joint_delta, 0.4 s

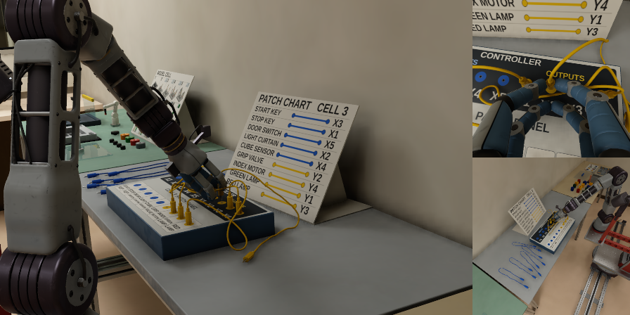R joints -44 7 123 -48 27 164, 755 307 92, 58 9 -81, 18 -98 1, 9, tips 18 -13 147, 18 12 147, -18 7 146, -18 -7 146. Torso joints 195. Base. Camera 203 -1000 510, 42 88 -23, 90 -44 -6

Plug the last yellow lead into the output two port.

R500509508474489529491t500504499i500494498m500497499r500503499
